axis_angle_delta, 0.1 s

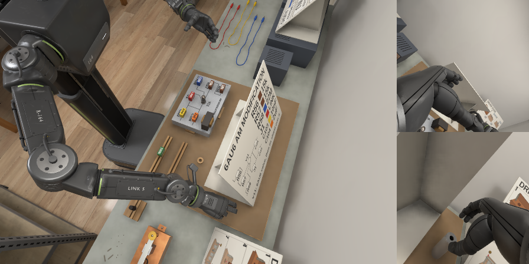R 680 -413 94, 34 2 -94, 93 -16 33, 49, tips 12 8 104, 20 70 105, 5 70 106, -8 34 55, -18 33 50. L 491 83 325, 17 -98 12, -97 -14 18, 81, tips 13 10 103, 18 -89 104, 3 -89 105, -11 -90 102, -24 -88 86. Base. Camera 630 -494 820, -12 40 -91, 97 23 -2

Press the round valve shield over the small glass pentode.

right position: -0.3 0.2 -0.3; rotation: 0.95 0.20 0.24 1.0; gripper: 5.0; thumb: 0.0 0.0 0.0; index: 0.0 0.1 0.0; middle: 0.0 0.0 0.0; ring: 0.0 0.0 0.0; little: 0.0 0.0 0.0
left position: 0.0 0.0 0.0; rotation: -0.25 0.90 0.36 0.1
base: 0.0 0.0 0.0
